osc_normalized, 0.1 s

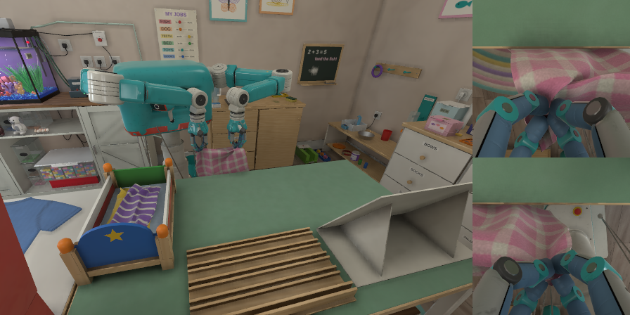R 325 48 121, -1 0 -100, -84 -54 1, 0, tips 0 -5 121, 8 0 123, 0 9 123, -13 0 121. L 361 206 118, 0 0 -100, 53 -85 0, 6, tips 0 7 122, 10 0 122, 0 -13 122, -5 0 122. Base. Camera 1117 -187 546, -77 40 -50, 45 89 3

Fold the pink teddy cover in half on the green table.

[0.046, -0.011, -0.025, 0.003, -0.004, 0.000, 1.00, 0.000, 0.000, 0.000, 0.000, 0.000, 0.000, 0.000, 0.000, 0.000, 0.000, 0.000, 0.000, 0.047, -0.011, -0.025, -0.005, -0.006, 0.000, 1.00, 0.000, 0.000, 0.000, 0.000, 0.000, 0.000, 0.000, 0.000, 0.000, 0.000, 0.000, 0.000, 0.000, 0.000, 0.000]
